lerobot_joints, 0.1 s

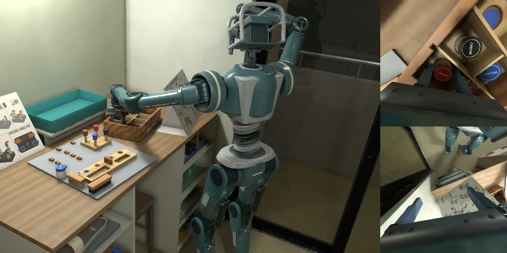R joints -21 142 61 103 -37 98 -145, 329 -172 472, 0 1 -100, -34 94 1, 110. L joints 64 49 -69 62 -105 83 -9, 543 419 47, 0 0 -100, -32 -95 0, 47. Torso joints 490. Base. Camera -1042 1043 869, 74 -51 -43, -54 -84 7
{"right_j1.pos": -20.9, "right_j2.pos": 141.8, "right_j3.pos": 60.6, "right_j4.pos": 103.4, "right_j5.pos": -36.8, "right_j6.pos": 98.2, "right_j7.pos": -144.7, "right_grip.pos": 100, "left_j1.pos": 64.0, "left_j2.pos": 49.5, "left_j3.pos": -69.1, "left_j4.pos": 62.0, "left_j5.pos": -105.2, "left_j6.pos": 82.7, "left_j7.pos": -8.5, "left_grip.pos": 43, "t1.pos": 490.4, "forward.pos": 0.0, "left.pos": 0.0, "turn_left.pos": 0.0}

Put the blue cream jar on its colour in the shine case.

{"right_j1.pos": -20.9, "right_j2.pos": 141.8, "right_j3.pos": 60.6, "right_j4.pos": 103.5, "right_j5.pos": -36.8, "right_j6.pos": 98.2, "right_j7.pos": -144.6, "right_grip.pos": 100, "left_j1.pos": 64.9, "left_j2.pos": 50.1, "left_j3.pos": -68.8, "left_j4.pos": 63.2, "left_j5.pos": -105.0, "left_j6.pos": 84.0, "left_j7.pos": -8.1, "left_grip.pos": 43, "t1.pos": 490.4, "forward.pos": 0.0, "left.pos": 0.0, "turn_left.pos": 0.0}
